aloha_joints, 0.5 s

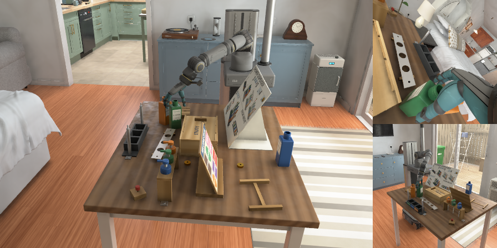R joints 0 72 -59 63 45 36 20, 572 -364 118, 0 0 -100, 42 -91 0, 74, tips 13 -4 105, 18 82 105, 3 83 106. Torso joints 577. Base. Camera 1919 -211 692, -89 -7 -44, -8 100 1
[0.005, 1.252, -1.023, 1.103, 0.787, 0.631, 0.348, 0.92, 0.013, -0.004, 0.105, 0.018, 0.082, 0.105, 0.003, 0.083, 0.106, 0.577, 0.000, 0.000, 0.000]

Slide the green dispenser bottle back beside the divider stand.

[0.011, 1.271, -1.013, 1.097, 0.790, 0.616, 0.353, 0.82, 0.013, 0.000, 0.104, 0.018, 0.077, 0.105, 0.003, 0.079, 0.105, 0.577, 0.000, 0.000, 0.001]
